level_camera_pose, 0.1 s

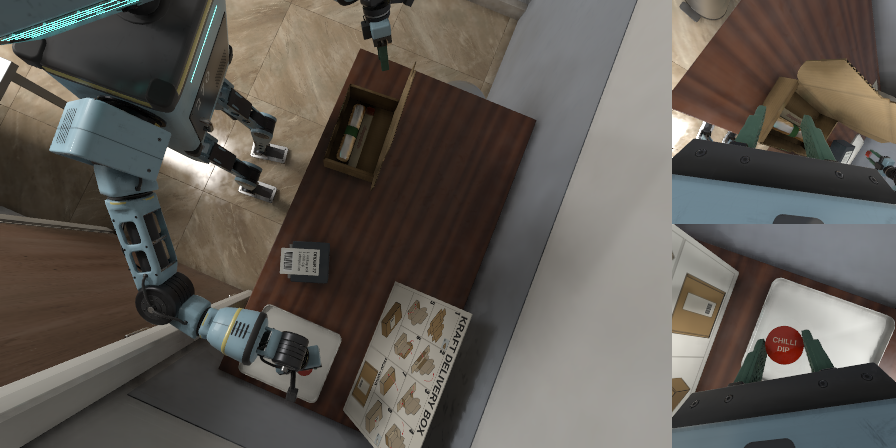R -84 1019 -308, 8 89 -44, -98 -1 -18, 49. L 138 959 551, 23 84 -49, 7 -52 -85, 50. Base. Camera 1127, 0 100 9, 100 0 0
R479755173508589456402499482049 L534740388523584451507448415050 B500500500

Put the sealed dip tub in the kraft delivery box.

R485753186513590458405500469045 L535737387519580443520440422050
